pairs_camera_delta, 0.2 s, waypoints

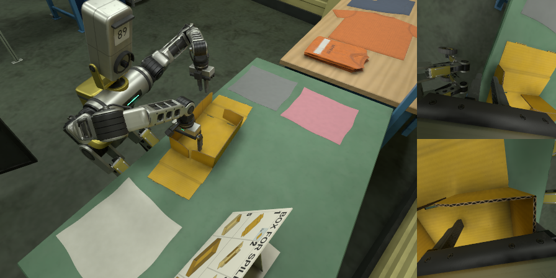R -88 18 1024, 0 66 75, -87 -38 33, 108. L -24 -245 1166, 7 69 72, 86 33 -39, 22. Base. Camera 1622, 2 -65 -76

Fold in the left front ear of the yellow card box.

R: position x=+0 y=+8 z=+9 rotation rx=+0.9 ry=-1.4 rz=+1.2 grip=-3 | L: position x=+1 y=+26 z=+29 rotation rx=-0.3 ry=+0.0 rz=+0.0
